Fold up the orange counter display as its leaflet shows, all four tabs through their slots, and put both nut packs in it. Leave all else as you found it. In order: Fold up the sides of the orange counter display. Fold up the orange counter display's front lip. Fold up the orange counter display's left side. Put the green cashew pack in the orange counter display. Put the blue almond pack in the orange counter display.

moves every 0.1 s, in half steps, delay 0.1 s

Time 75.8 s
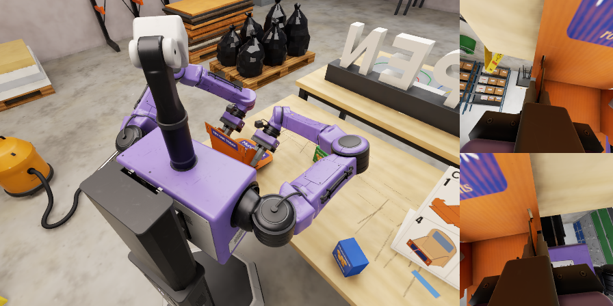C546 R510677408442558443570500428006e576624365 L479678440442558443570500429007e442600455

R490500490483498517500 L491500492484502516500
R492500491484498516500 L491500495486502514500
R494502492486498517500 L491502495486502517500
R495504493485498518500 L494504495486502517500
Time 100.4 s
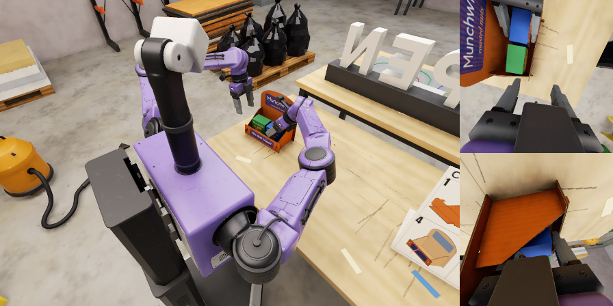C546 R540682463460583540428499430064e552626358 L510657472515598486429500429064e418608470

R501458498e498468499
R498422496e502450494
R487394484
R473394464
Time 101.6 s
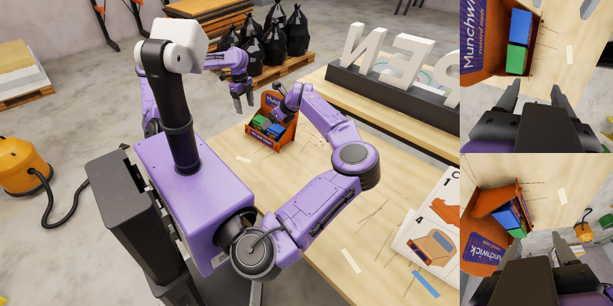C546 R531656444461583541428500431064e565605339 L510657471515598486429500429064e418608470

hold
hold
hold
hold
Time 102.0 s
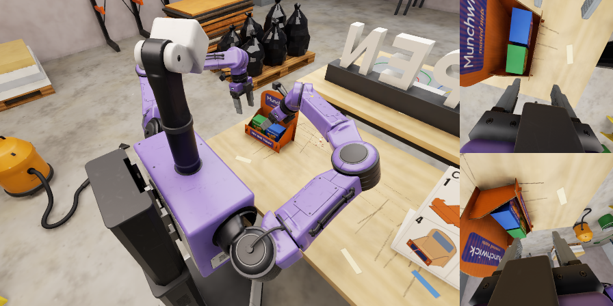C546 R531656444461583540428500431064e565605339 L510657471515598486429500429064e418608470

hold
hold
hold
hold
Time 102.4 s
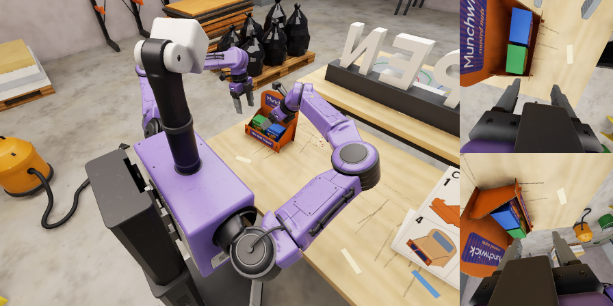C546 R531656444461583540428500430064e565605339 L510657471515598486429500429064e418608470

hold
hold
hold
hold
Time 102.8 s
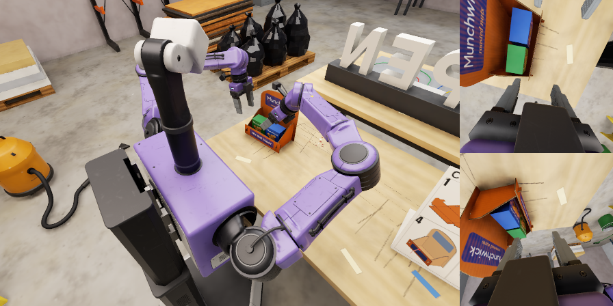C546 R531656444461583540428500430064e565605339 L510657471515598486429500429064e418608470

done
